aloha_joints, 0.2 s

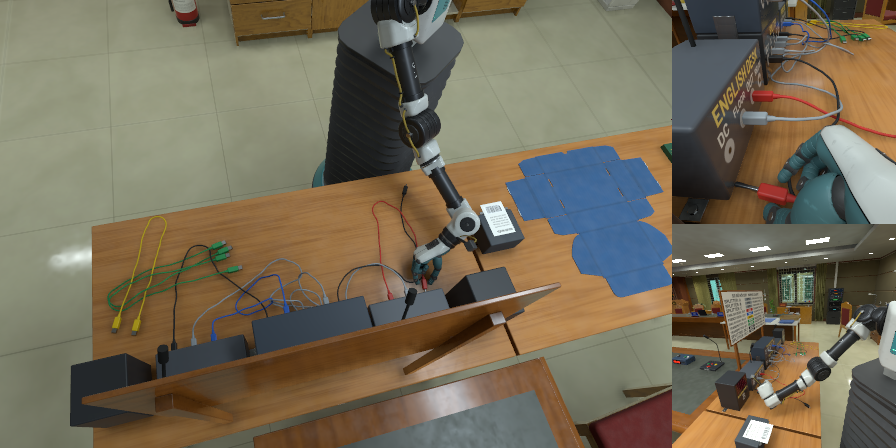R joints 34 13 29 -43 -73 162, 486 -527 14, 40 -47 -79, -76 -64 0, 13, tips 16 27 125, 15 66 125, 6 44 74, -10 41 66, -21 40 59. Torso joints 433. Base. Camera 455 -1094 1231, -22 40 -89, 79 61 8
[0.589, 0.224, 0.514, -0.742, -1.270, 2.827, 0.13, 0.016, 0.027, 0.125, 0.015, 0.066, 0.125, 0.006, 0.044, 0.074, -0.010, 0.041, 0.066, -0.021, 0.040, 0.059, 0.433, 0.000, 0.000, 0.000]

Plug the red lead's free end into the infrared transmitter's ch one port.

[0.591, 0.224, 0.508, -0.743, -1.267, 2.828, 0.05, 0.015, 0.033, 0.125, 0.015, 0.061, 0.125, 0.007, 0.044, 0.074, -0.010, 0.041, 0.066, -0.021, 0.040, 0.059, 0.433, 0.000, 0.000, 0.000]
